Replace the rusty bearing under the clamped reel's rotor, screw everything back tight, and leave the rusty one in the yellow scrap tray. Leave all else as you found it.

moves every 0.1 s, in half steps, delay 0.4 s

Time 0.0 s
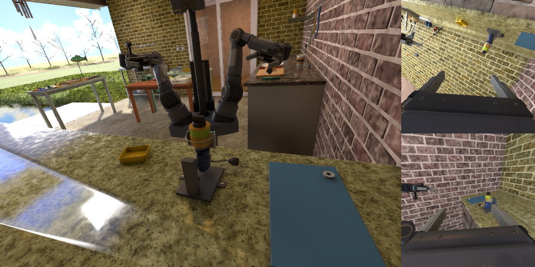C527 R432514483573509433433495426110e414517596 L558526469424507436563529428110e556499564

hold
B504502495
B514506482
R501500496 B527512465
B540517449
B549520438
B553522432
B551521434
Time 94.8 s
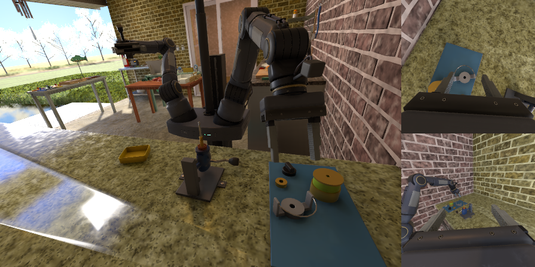C527 R420497465546509412412495453110e442499578 L535555323496588452401501510063e542489428

L413490575503512501500
L413498575503512501500
L413500578503512501500
L417506573502512499500
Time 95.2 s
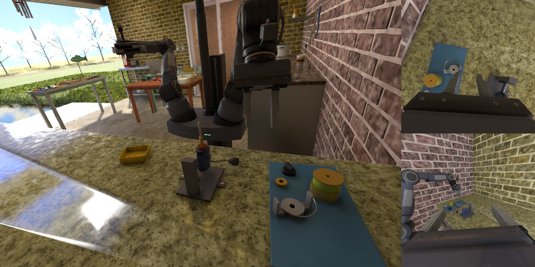C527 R420497465546509412412495453110e442499578 L520542336491589455402501521040e543483439

L423516569502514499500
L443534551501512502500
L467550530501510502500
L486560515501506502500
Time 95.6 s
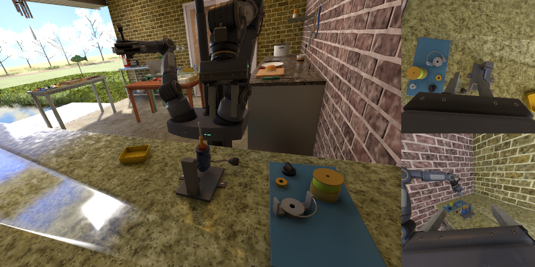C527 R420497465546509412412495453110e442499578 L502541352487589457405501530040e543479447

L496562505
L501556502
L503550501500502500500
L503536501
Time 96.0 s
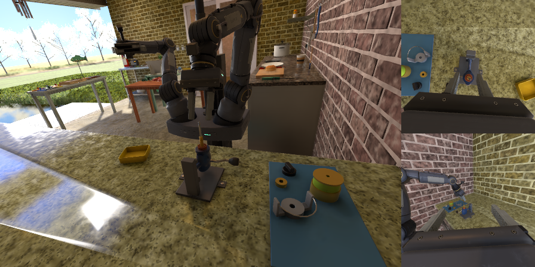C527 R420497466546509412412495453110e442499578 L489547363483589459408501538040e542478449

L501514502500500500500
L501502502
hold
hold
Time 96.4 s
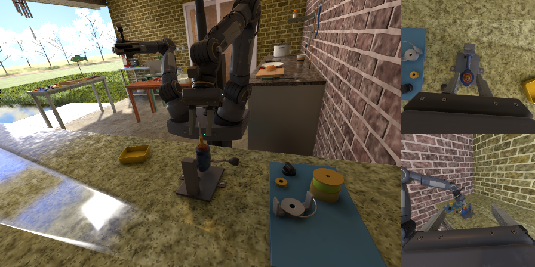C527 R420497465546509412412495453110e442499578 L488560363483590459408500539040e540479447

hold
hold
L500498500
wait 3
L501506502
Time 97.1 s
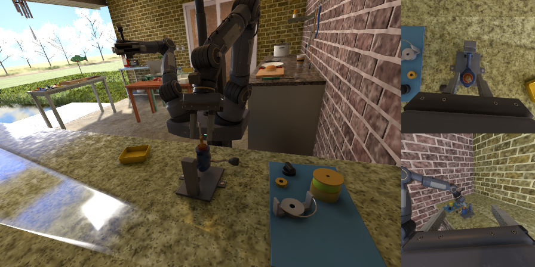C527 R420497465546509412412495453110e442499578 L488562363483590459408500539040e540479446

L501514502
L503520501
L503520501
L501520502
L501516502
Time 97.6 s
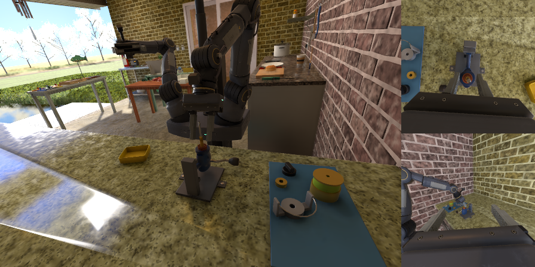C527 R420497465546509412412495453110e442499578 L488563363483590459408500539040e539479446

L503508501
L503502501
hold
L501500502500500500460
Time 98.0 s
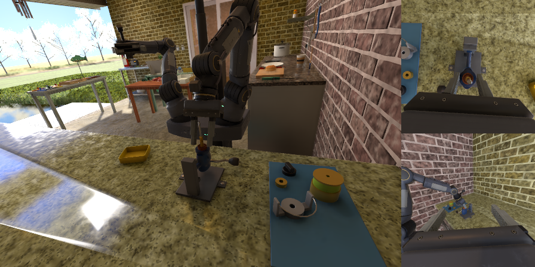C527 R420497465546509412412495453110e442499578 L488567363483590459408500539040e538480445

hold
hold
L500498500
hold
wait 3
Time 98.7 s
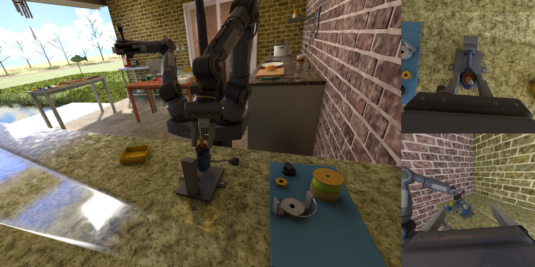C527 R420497465546509412412495453110e442499578 L488568363483590459408500539040e538480444

L501484502
L501468502
L500452500
L501448502
L502448503
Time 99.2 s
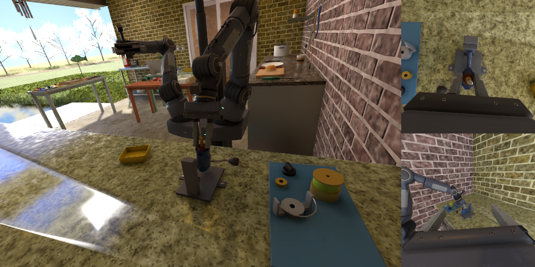C527 R420497465546509412412495453110e442499578 L488568363483590459408500539027e538480444

L501452502
L501452502
L501454502
L501458502
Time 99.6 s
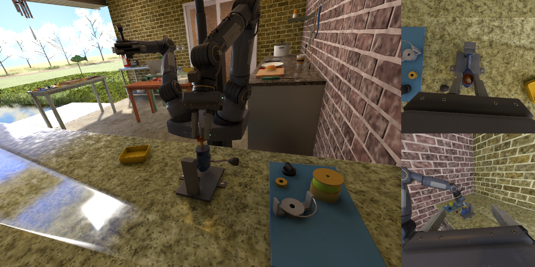C527 R420497465546509412412495453110e442499578 L488560363483590459408500539027e540479446

L501456502
L494452506500504500500
L483452511500506500500
L454466524502510499500
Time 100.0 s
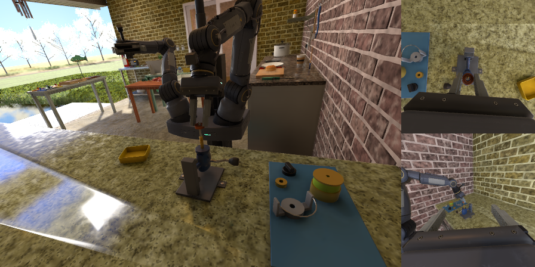C527 R420497465546509412412495453110e442499578 L488550363483590459408500539027e542478449

L426482538502512499500
L407494548502514499500e461498502
L405498552500514500500
L405500552500512500500
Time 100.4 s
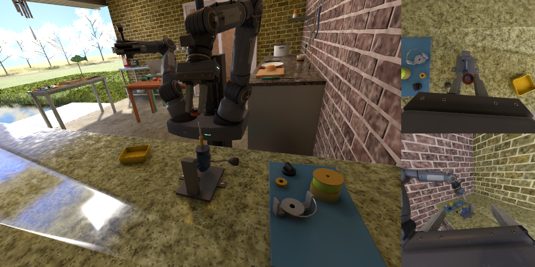C527 R420497465546509412412495453110e442499578 L485540364481590460409500542027e543478450

L403498553501512502500
L405498552501514502500
L405500552500514500500
L405506549500514500500
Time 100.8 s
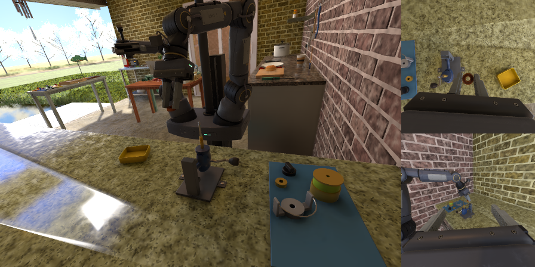C527 R420497465546509412412495453110e442499578 L466539374478590463414501551027e536478450

L405512549500514500500
L410526549501516502500
L416540547499516503500
L428560539499518503500
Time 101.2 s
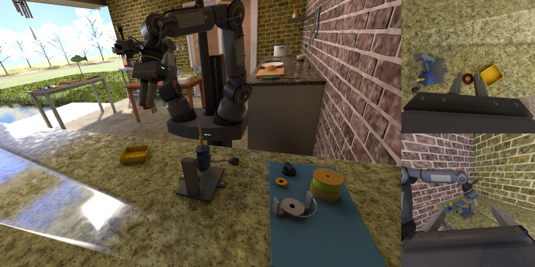C527 R420497465546509412412495453110e442499578 L445539385475590465419500559027e526479450

L439578534498518501500
L458592524498518501500
L475596517499516503500
L488600511501514502500
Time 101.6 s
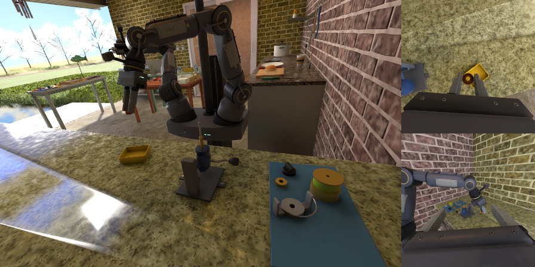C527 R420497465546509412412495453110e442499578 L426546395471590468426500568027e513482449

L496592505500512500500
L501570502498508501500
L503548501498506501500
L504524499
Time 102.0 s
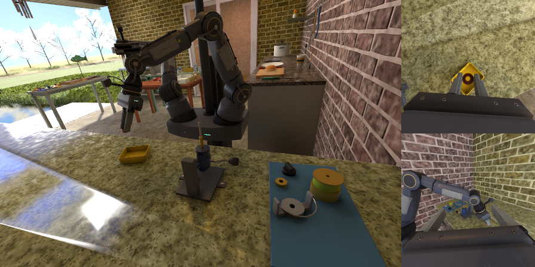C527 R420497466546509412412495453110e442499578 L417566400467590472435500576027e505486447

hold
hold
hold
hold
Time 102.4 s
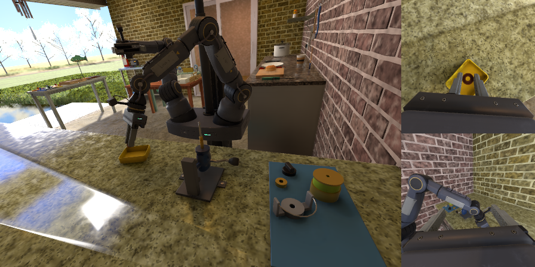C527 R420497465546509412412496453110e442499578 L416580400465590473440500580027e500489444

hold
L503496501
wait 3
L503512501
L503524501
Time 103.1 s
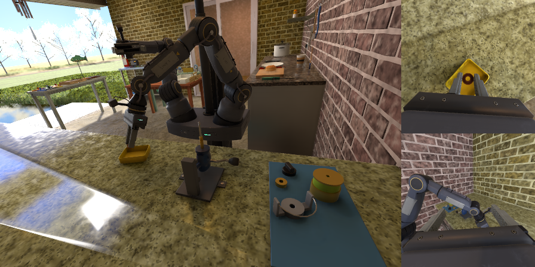C527 R420497465546509412412496453110e442499578 L417580400465590473440500580027e500490443

L504538499
L504544502
L503536501
L501524502
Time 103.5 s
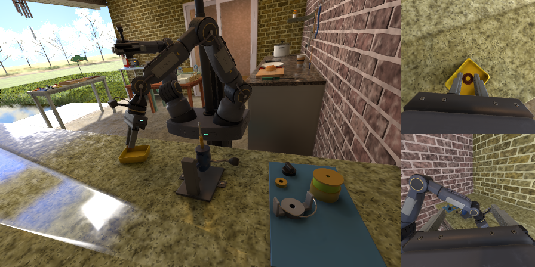C527 R420497465546509412412495453110e442499578 L417582400465590473440500580027e500490443

L503518501
L503514501
L503508501
hold
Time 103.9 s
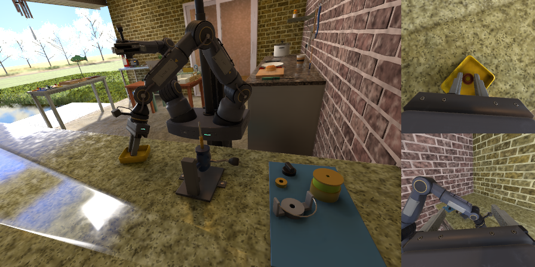C527 R420497465546509412412496453110e442499578 L417590400465590473440500580027e496492442

hold
hold
hold
L504500502
